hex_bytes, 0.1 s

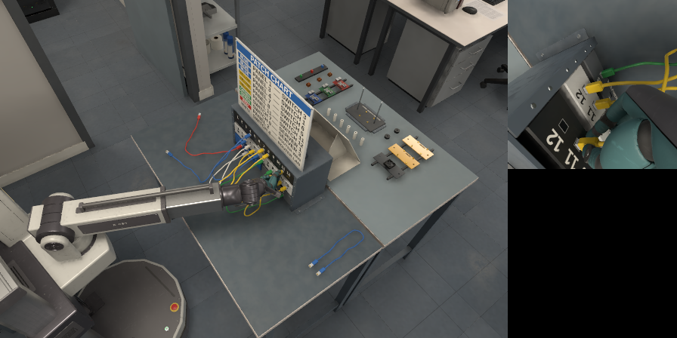R 102 1188 858, 52 1 85, -2 100 0, 0, tips 13 46 120, 16 66 123, 6 33 71, -8 29 64, -17 30 56. Base. Camera 1400, 0 80 59, 100 0 0

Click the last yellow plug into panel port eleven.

8047FA7F3800800800FFF7D97268A77CD8BF88D7F380D8407FD804849800800800800800800
